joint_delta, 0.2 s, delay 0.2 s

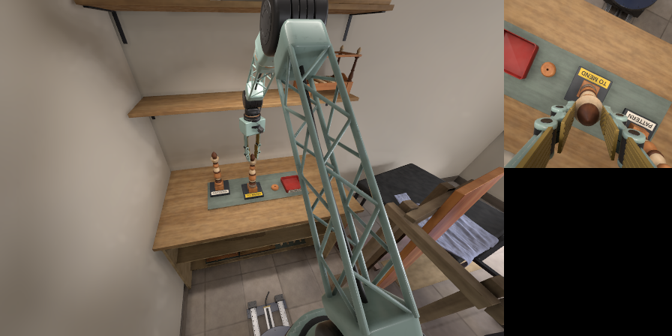R joints 0 46 85 0 49 163, 909 -3 327, 0 0 -100, -29 96 0, 44. Torso joints 334. Base. Camera 64 191 934, 76 -17 -63, -22 -98 0

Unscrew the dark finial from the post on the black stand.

R500499501500499379485
